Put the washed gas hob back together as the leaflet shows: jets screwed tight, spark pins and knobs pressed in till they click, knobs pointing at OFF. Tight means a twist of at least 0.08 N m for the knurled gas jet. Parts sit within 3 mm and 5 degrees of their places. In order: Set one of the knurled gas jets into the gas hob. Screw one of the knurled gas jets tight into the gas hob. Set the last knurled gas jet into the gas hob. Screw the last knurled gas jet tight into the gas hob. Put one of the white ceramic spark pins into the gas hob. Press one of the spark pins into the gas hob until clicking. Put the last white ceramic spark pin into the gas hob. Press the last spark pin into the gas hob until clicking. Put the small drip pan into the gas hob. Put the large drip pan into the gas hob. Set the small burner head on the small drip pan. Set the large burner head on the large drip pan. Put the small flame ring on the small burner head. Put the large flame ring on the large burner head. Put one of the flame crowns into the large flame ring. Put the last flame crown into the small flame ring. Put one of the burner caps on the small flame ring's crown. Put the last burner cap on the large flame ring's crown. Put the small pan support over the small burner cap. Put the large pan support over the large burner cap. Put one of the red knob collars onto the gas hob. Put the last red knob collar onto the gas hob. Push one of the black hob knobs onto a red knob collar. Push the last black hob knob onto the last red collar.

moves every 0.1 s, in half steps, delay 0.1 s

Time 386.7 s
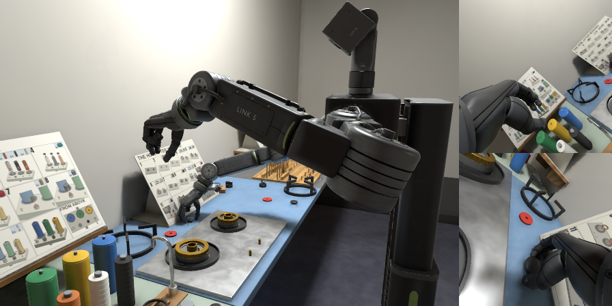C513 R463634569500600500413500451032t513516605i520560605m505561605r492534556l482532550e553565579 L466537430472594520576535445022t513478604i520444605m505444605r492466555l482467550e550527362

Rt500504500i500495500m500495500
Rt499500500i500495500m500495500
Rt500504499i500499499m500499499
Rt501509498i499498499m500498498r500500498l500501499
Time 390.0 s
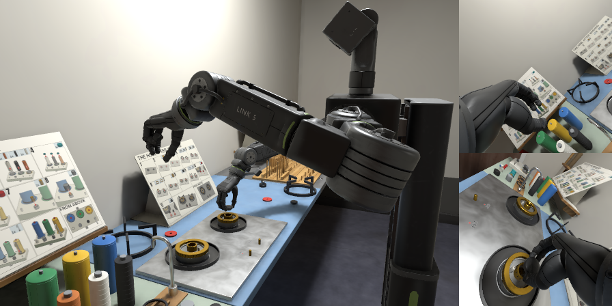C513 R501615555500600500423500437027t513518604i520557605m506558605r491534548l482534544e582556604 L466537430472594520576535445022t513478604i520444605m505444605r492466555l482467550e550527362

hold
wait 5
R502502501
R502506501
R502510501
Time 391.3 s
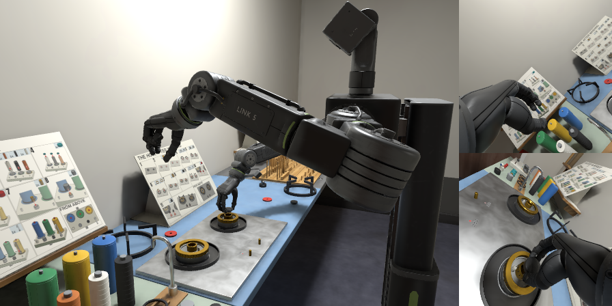C513 R501618555500600500423500437027t513518604i520557605m506558605r491534548l482534544e582557604 L466537430472594520576535445022t513478604i520444605m505444605r492466555l482467550e550527362

R502510501
R502510501
R502512501
R502512501
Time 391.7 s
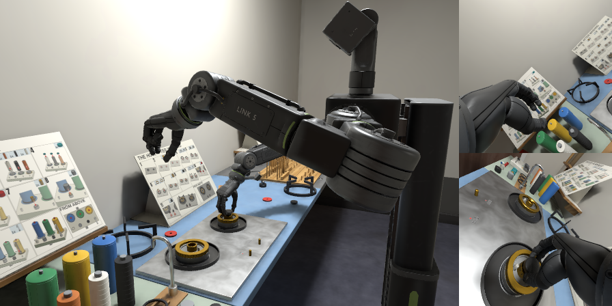C513 R501620555500600500423500436027t513518604i520557605m506558605r491534548l482534544e582558603 L466537430472594520576535445022t513478604i520444605m505444605r492466555l482467550e550527362

R502512501
R502510501
hold
hold
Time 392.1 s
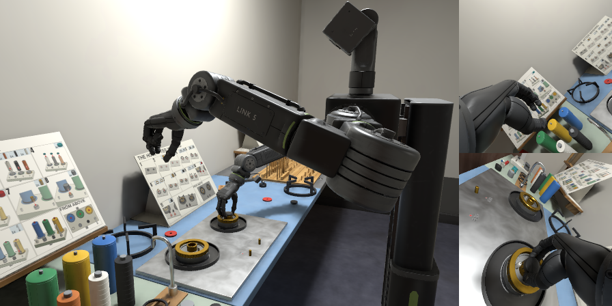C513 R501622555500600500423500437026t513518604i520557605m506558605r491534548l482534544e582559603 L466537430472594520576535445022t513478604i520444605m505444605r492466555l482467550e550527362

hold
Rt501506499i499497500m500497500
Rt501500500i500499500m500499500
Rt500499500i500501500m500501500
Rt500498500i500502500m500502500
Rt500498500i500502500m500503500
Rt500498500i500503500m500503500
Rt500497500i500503500m500503500
Rt500498500i500504500m500503500r500500503l500499502
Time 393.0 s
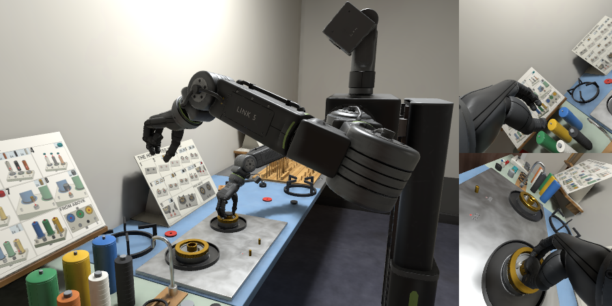C513 R501622555500600500423500437033t513515605i520561605m506561605r491534548l482534544e582559603 L466537430472594520576535445022t513478604i520444605m505444605r492466555l482467550e550527362

Rt500499500r500499503l500499504
R502494501m500502500
R502472501r500500502
R505448503t500498500i500502500m500502500r500500503
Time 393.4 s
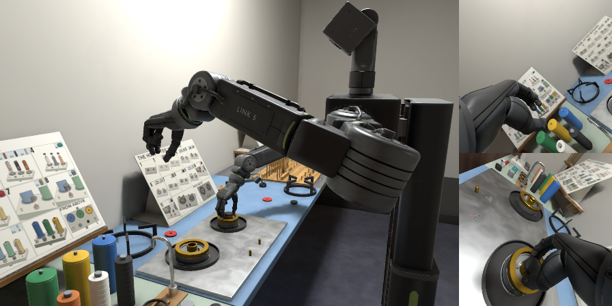C513 R501622555500600500423500437037t513514604i520564605m506564605r491533551l482533547e582559603 L466537430472594520576535445022t513478604i520444605m505444605r492466555l482467550e550527362

R525434521500506500500t500496500i500504500m500504500r500501503l501500501
R551436543500514500500l500500501
R576452562500520500500r500500502l500500501
R589468576500524500500l500500501
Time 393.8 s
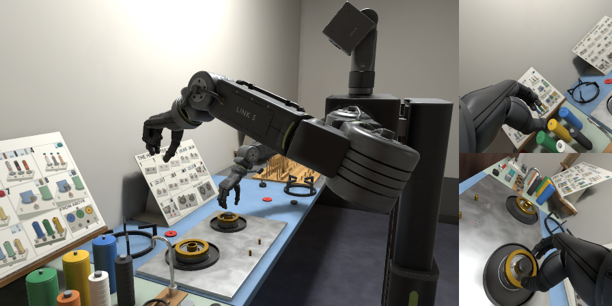C513 R506611559500600500420500441044t513511604i520567605m506568605r492534554l482533548e591552608 L466537430472594520576535445022t513478604i520444605m505444605r492466555l482467550e550527362

R598478582500526500500l501500501
R599482585498526499500l500500501
R599484585499526498500l500500501
R599490585499526498500
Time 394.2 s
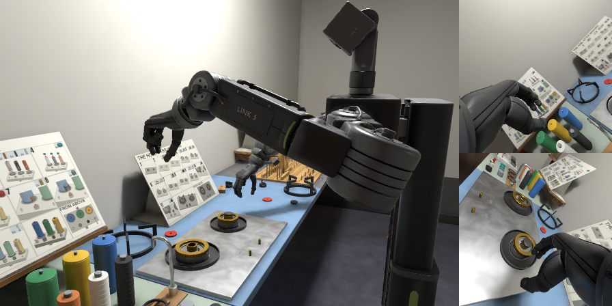C513 R522607574499600500411499454045t513510604i520568605m506568605r492533555l482533549e612541611 L466537430472594520576535445022t513478604i520444605m505444605r492466555l482467550e550527362

R599494585501526498500
R599498585501526498500
R600502583501526498500
R599506585500526500500e576436473
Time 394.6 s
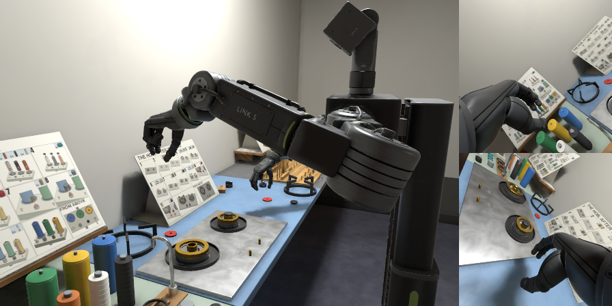C513 R540606589500600500405500469045t513510604i520568605m506568605r492533555l482533550e629528609 L466537430472594520576535445022t513478604i520444605m505444605r492466555l482467550e550527362

R599510585500528500500e570442469
R599514585500528500500
R600516583501526498500
R596520582501526498500
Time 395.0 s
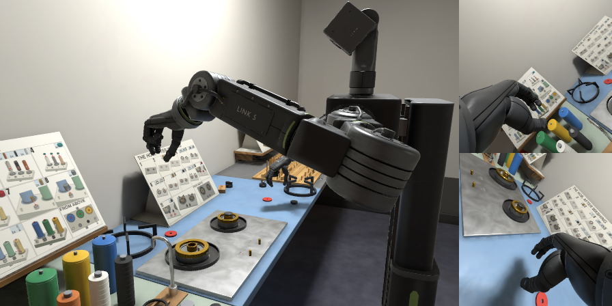C513 R557608604499600500401499485045t513510604i520568605m506568605r492533555l482533550e640519603 L466537430472594520576535445022t513478604i520444605m505444605r492466555l482467550e550527362

R589536576501524498500
R577554567500522500500
R552564545
R529564524
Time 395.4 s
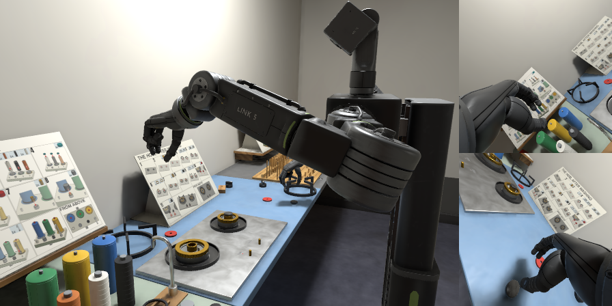C513 R572615617500600499400500500045t513510604i520568605m506568605r492533555l482533550e646521600 L466537430472594520576535445022t513478604i520444605m505444605r492466555l482467550e550527362

R511544507502502499500
R502522501
hold
R501500498
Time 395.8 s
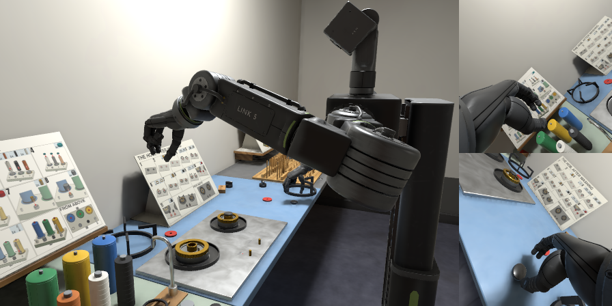C513 R574622619500600500400500501045t513510604i520568605m506568605r492533555l482533550e645525601 L466537431472594520576535445022t513478604i520444605m505444605r492466555l482467550e550527362

hold
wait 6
R501500498
hold
hold
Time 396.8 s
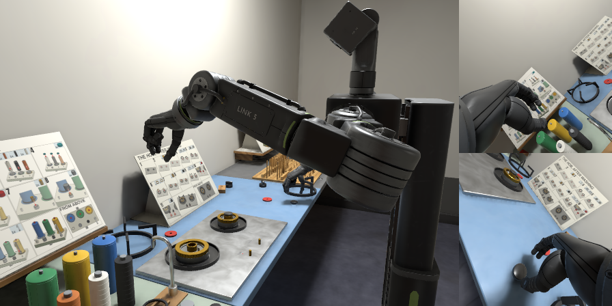C513 R574622619500600500400500501045t513510604i520568605m506568605r492533555l482533550e645525601 L466537430472594520576535445022t513478604i520444605m505444605r492466555l482467550e550527362

hold
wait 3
R502520499
R502540499
R502550499
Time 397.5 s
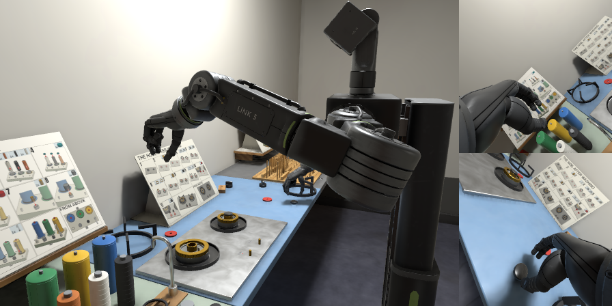C513 R574624618500600500400500501045t513510604i520568605m506568605r492533555l482533550e644525602 L466537430472594520576535445022t513478604i520444605m505444605r492466555l482467550e550527362

R502548499500498500500
R502536499
R502526499
R502514501
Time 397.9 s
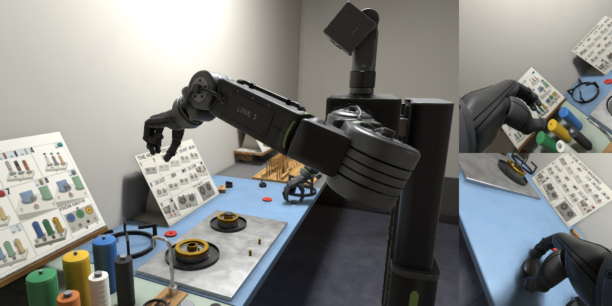C513 R575632618500600500400500500045t513510604i520568605m506568605r492533555l482533550e642531603 L466537431472594520576535445022t513478604i520444605m505444605r492466555l482467550e550527362

hold
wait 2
Rt500503500i500497500m499497500
Rt500505500i500495500m499495500
Rm500495500
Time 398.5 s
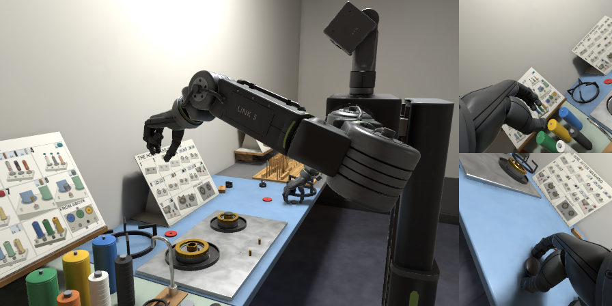C513 R575633618500600500400500500043t513511605i520566605m505567605r492533555l482533550e642533603 L466537430472594520576535445022t513478604i520444605m505444605r492466555l482467550e550527362

Rt500505500i500495500m500495500
Rt500504500i500495500m500495500
Rt500504500i500495500m500495500
Rt499504500i500495500m500495500
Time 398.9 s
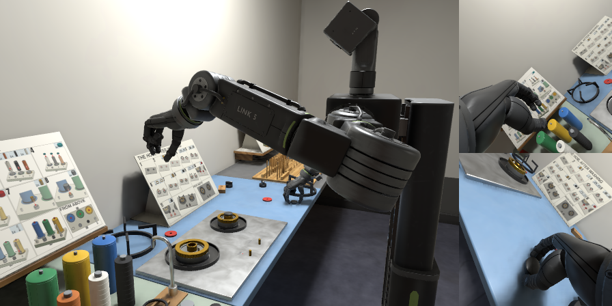C513 R575633618500600500400500501031t513517605i520560605m505560605r492533555l482533550e642533603 L466537430472594520576535445022t513478604i520444605m505444605r492466555l482467550e550527362

Rt499504500i500495500m500495500
Rt500501500i499499500m500499500
Rt501506499i499498499m500498499
R502498499t501512498i499496499m500496498r500500498l501500498
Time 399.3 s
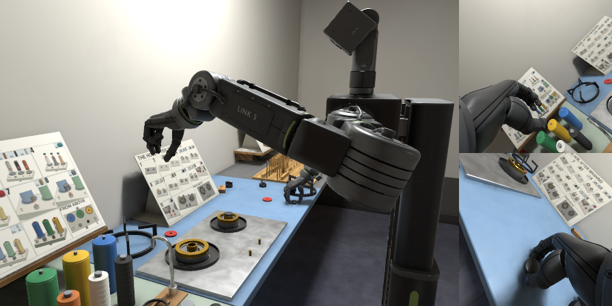C513 R575633618500600500400500500028t512517605i520558606m505558606r492533555l482533550e642533603 L466537430472594520576535445022t513478604i520444605m505444605r492466555l482467550e550527362

R502490499t501513497i499495499m500494498
R501478498r500500497
R500462500t501513497i499492498m500493498l501500498
R501456498r500500498
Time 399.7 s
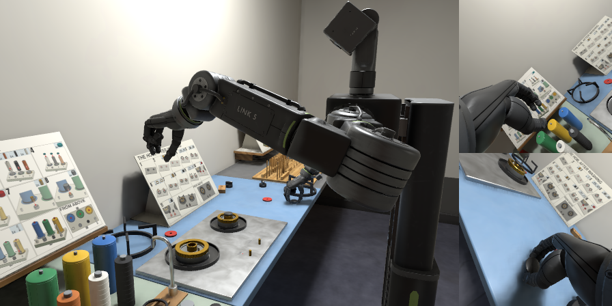C513 R575632618500600500400500501026t513519605i520558606m505558605r492533553l482533548e642531603 L466537431472594520576535445022t513478604i520444605m505444605r492466555l482467550e550527362

R502466501r500500498l500500498
R502482499
Rr500500498l500500498
hold
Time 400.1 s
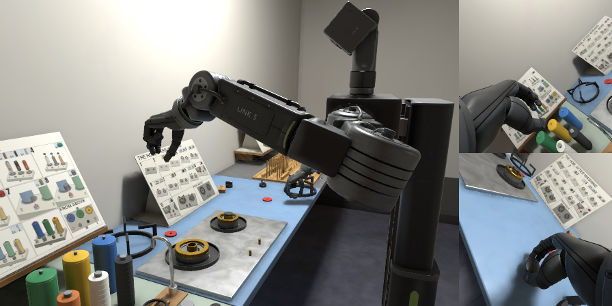C513 R575626618500600500400500501026t513519605i520557605m505558605r492533551l482533546e644527602 L466537430471594520576535445022t513478604i520444605m505444605r492466555l482467550e550527362

Rr500500498l500501498
R500494500
R499470498
R495444495
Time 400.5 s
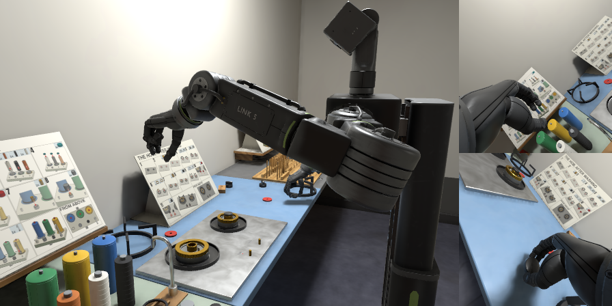C513 R575624618500600500400500501026t513519605i520557605m505558605r492533549l482534544e644526602 L466537431472594520576535445022t513478604i520444605m505444605r492466555l482467550e550527362

R479422480i499493498r500501499l500501499
R455418459500498500500
R430434437500492500500
R414458421498488501500
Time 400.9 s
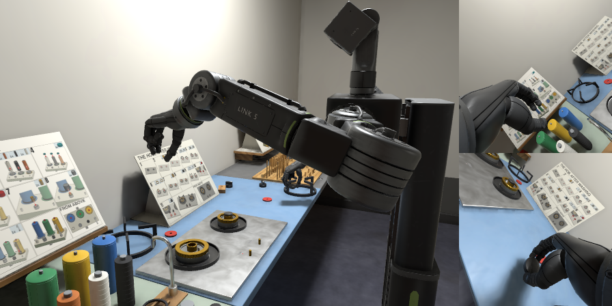C513 R568611613500600501400500499026t513519605i520557605m505558605r492534548l482534543e642515602 L466537430471594520576535445022t513478604i520444605m505444605r492466555l482467550e550527362

R404478412498486501500r500501499l500501500
R402486411498488501500
R403486416499490502500
R405486416499490502500
